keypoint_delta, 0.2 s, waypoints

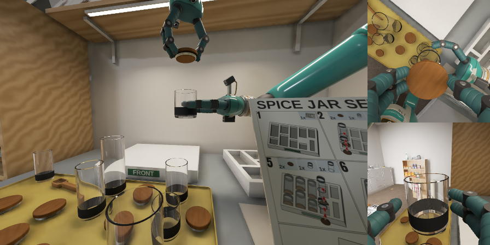R 14 -20 335, -99 0 -14, -14 -1 99, 70, tips 0 -48 146, 12 37 147, -12 40 147. L 6 -156 332, -1 100 0, 90 1 43, 51, tips 0 33 145, 12 -34 146, -12 -35 146. Base. Camera 236, 0 8 100, 100 0 0

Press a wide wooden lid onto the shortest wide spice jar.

R500500500498500517503500482t500509500i500492500m500488500 L500500500487499493514500506t500460483i500533490m500534489 B500500500
